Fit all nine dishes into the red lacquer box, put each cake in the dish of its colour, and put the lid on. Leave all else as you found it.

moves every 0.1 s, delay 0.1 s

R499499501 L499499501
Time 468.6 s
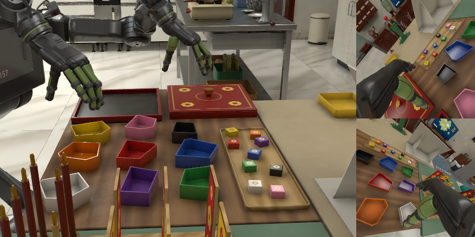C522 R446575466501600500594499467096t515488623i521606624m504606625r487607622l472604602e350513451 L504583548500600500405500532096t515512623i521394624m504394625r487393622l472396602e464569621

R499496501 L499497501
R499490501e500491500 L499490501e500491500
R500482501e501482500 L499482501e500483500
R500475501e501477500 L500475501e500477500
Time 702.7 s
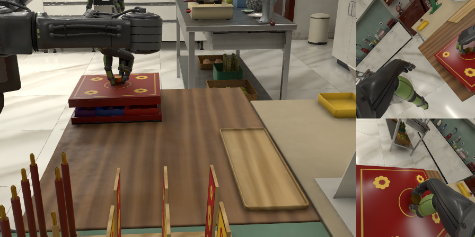C522 R452602586497600503564500576017t516529624i525563626m507560625r490542556l478541551e479550501 L433557648500600500400500503096t515512623i521394624m504394625r487393622l472396602e348551653

R499506499
R499507499
R500504499
hold
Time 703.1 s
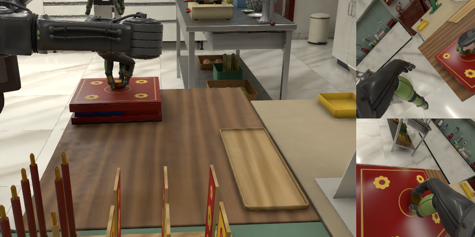C522 R452606586496600503564500577017t516529624i525563626m507560625r490542556l478541551e479552500 L433557648500600500400500503096t515512623i521394624m504394625r487393622l472396602e348551653

R500498498
hold
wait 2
R500502499
R500506499501500499500
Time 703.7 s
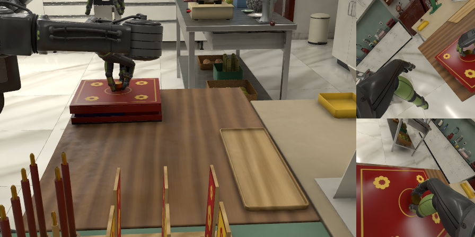C522 R452606586496600503564500577017t516529624i525563626m507560625r490542556l478541551e479552500 L433557648500600500400500503096t515512623i521394624m504394625r487393622l472396602e348551653

R500506499
R499504499t501516496i498490497m499495498r500501499l500501500
R499502499t500505499i499497499m500498499r500501500
Rt500499500i500501500m500501500r500499500l500499500
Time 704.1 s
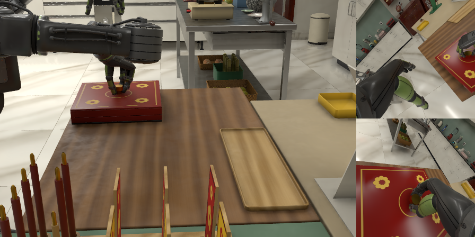C522 R452609586497600504564499577018t516529624i525563626m506560625r490543556l478541551e479554500 L433557648500600500400500503096t515512623i521394624m504394625r487393622l472396602e348551653

Rt500496500i500503500m501503500r500499500l500499500
Rt500495500i500505500m500505500
Rt500484500i500516499m500518500r500499504l500500503
Rt500483500i500517499m500520500l501499503
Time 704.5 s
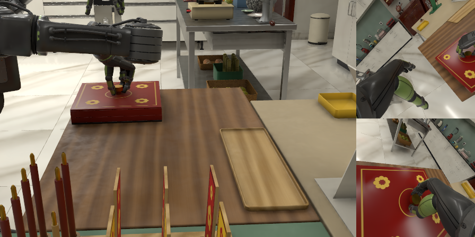C522 R452609586497600504564499577029t516524624i525570626m507567625r490541557l478540552e479554500 L433557648500600500400500503096t515512623i521394624m504394625r487393622l472396602e348551653

Rt499483499i499511499m499518499r500499508l501499506
Rt499489499i499501500m499511499
Rl500500504
R500499499t500504501m500498501r500500503l500500503
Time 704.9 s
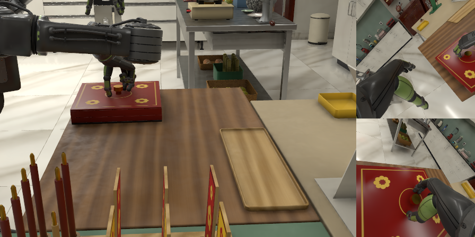C522 R452610586497600504564499577060t515508623i524579625m506586624r490540565l479539558e478554500 L433557648500600500400500503096t515512623i521394624m504394625r487393622l472396602e348551653

hold
Rt500507501i500499500
Rt500505500m500495500
Rt500504500m500495500
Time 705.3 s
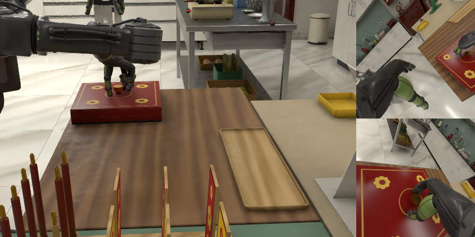C522 R452609586497600504564499577053t515512625i524578625m506582625r490540566l478539560e479554500 L433557648500600501400500503096t515512623i521394624m504394625r487393622l472396602e348551653

Rt500504500i500497500m500498500r500500499
Rt501512498i500494499m500496499r500500497l501500498
Rt501520497i499491499m500492499
Rt501518497m500492498r500500497l501500497
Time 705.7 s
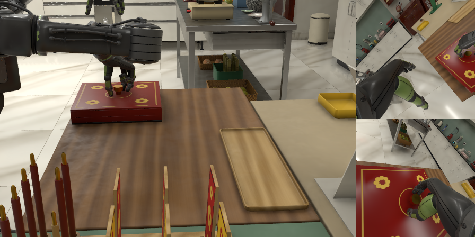C522 R452610586497600504564499577036t516523623i523572625m506576624r491540564l479539558e478554500 L433557648500600500400500503096t515512623i521394624m504394625r487393622l472396602e348551653

Rt499493501i500505501m500502501r500500502l500500501
Rt499486502i501508501
Rt499484502
Rt500489501
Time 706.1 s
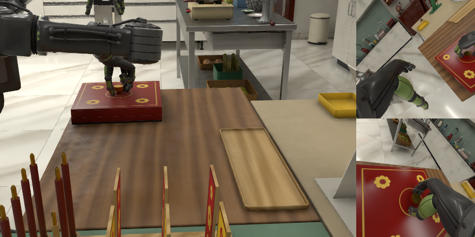C522 R452609586497600504564499577045t515517624i524577626m506577625r491540566l479539559e479554500 L433557648500600500400500503096t515512623i521394624m504394625r487393622l472396602e348551653

Rm501501500
hold
hold
R500490498t500499500
R500479498
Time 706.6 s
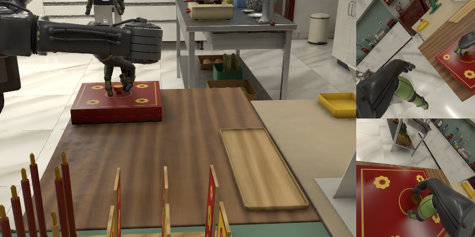C522 R452609586497600504564499577051t515512625i524577626m507578625r491540566l479539559e479553500 L433557648500600500400500503096t515512623i521394624m504394625r487393622l472396602e348551653

R500470499t500503500e502481500
R500467499t500504500e502478500
R500467499
R500467499
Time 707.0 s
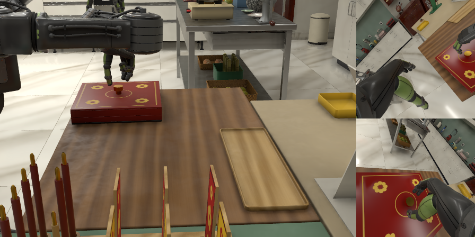C522 R452597586497600504564499577049t515514625i524577626m507578625r491540566l479539559e479545500 L433557648500600500400500503096t515512623i521394624m504394625r487393622l472396602e348551653

R500469499
R500474499
R500484499
hold
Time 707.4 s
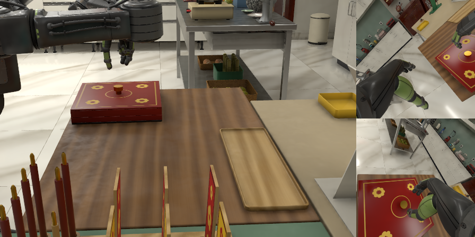C522 R452585586497600504564499577047t515515625i524577626m507578625r491540566l479539559e479540500 L433557648500600500400500503096t515512623i521394624m504394625r487393622l472396602e348551653

hold
hold
hold
hold
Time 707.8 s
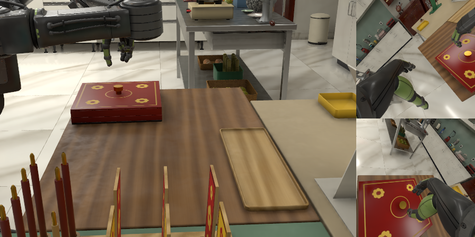C522 R452584586497600504564499577047t515515625i524577626m507578625r491540566l479539559e479540500 L433557648500600500400500503096t515512623i521394624m504394625r487393622l472396602e348551653

hold
hold
hold
hold
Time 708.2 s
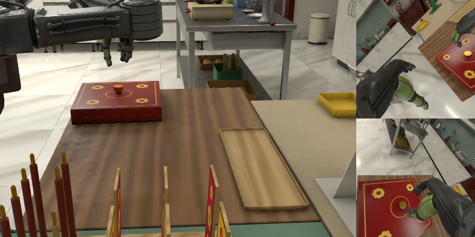C522 R452585586497600504564499577047t515515625i524577626m507578625r491540566l479539559e479540500 L433557648500600500400500503096t515512623i521394624m504394625r487393622l472396602e348551653

done
